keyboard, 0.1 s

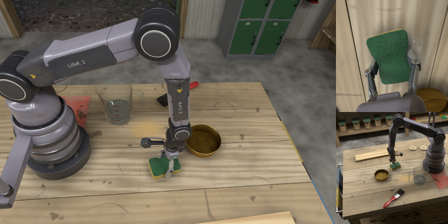R 31 710 391, -16 99 -6, -34 0 94, 54. Camera 732, 4 75 66, 100 -6 0

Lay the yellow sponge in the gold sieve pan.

> d2 f1 w13 x1
